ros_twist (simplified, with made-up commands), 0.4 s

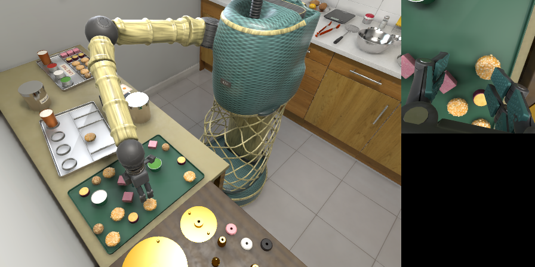R 767 62 79, 0 0 -100, 22 98 0, 68. Base. Camera 978 536 938, -50 -44 -74, -68 73 2

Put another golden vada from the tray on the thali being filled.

twist: {linear: {x: 0.005, y: 0.095, z: -0.041}, angular: {x: 0.00, y: 0.00, z: 0.00}}
gripper: {position: 0.068}
cmd_vel: {linear: {x: 0.000, y: 0.000}, angular: {z: 0.000}}
